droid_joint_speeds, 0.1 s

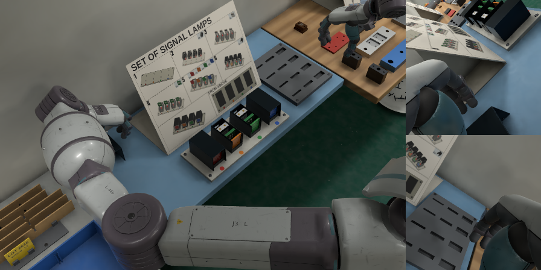R joints 158 85 -142 130 55 -56 56, 592 -396 160, 0 0 -100, 100 -2 0, 62, tips 22 17 153, 30 99 154, 6 99 155. L joints 105 43 -86 61 122 -70 -94, 861 301 75, 17 -2 -99, 15 99 0, 61, tips 20 -17 153, 30 -98 155, 6 -98 155. Torso joints 441. Base. Camera 62 722 1173, 44 -44 -78, -71 -71 0

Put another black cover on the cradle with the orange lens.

[0.00, 0.00, 0.00, -0.01, 0.00, 0.01, 0.00, 0.48, 0.000, 0.000, 0.000, 0.000, 0.000, 0.000, 0.000, 0.000, 0.000, 0.00, -0.01, 0.00, 0.01, -0.01, 0.01, 0.02, 0.50, 0.000, 0.000, 0.000, 0.000, 0.000, 0.000, 0.000, 0.000, 0.000, 0.000, 0.000, 0.000, 0.00]
